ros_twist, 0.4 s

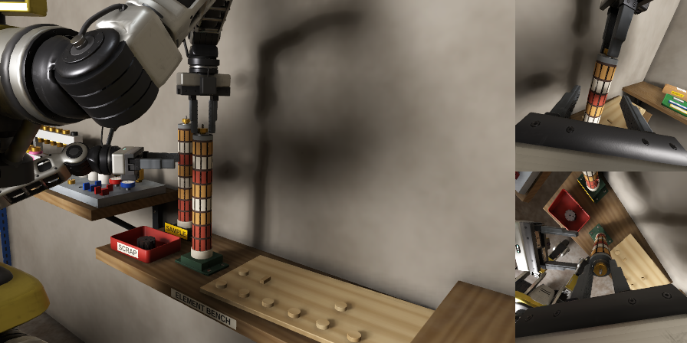R 465 -49 333, 0 0 -100, 80 -59 0, 30. L 425 9 256, 55 -83 1, -83 -55 2, 72. Base. Camera -305 -626 442, 85 48 -21, 50 -87 3

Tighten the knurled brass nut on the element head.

right_twist: {linear: {x: 0.000, y: 0.001, z: 0.001}, angular: {x: -0.01, y: 0.00, z: 1.89}}
right_gripper: {position: 0.030}
left_twist: {linear: {x: 0.000, y: 0.000, z: 0.000}, angular: {x: 0.00, y: 0.00, z: 0.00}}
left_gripper: {position: 0.072}
cmd_vel: {linear: {x: 0.000, y: 0.000}, angular: {z: 0.000}}
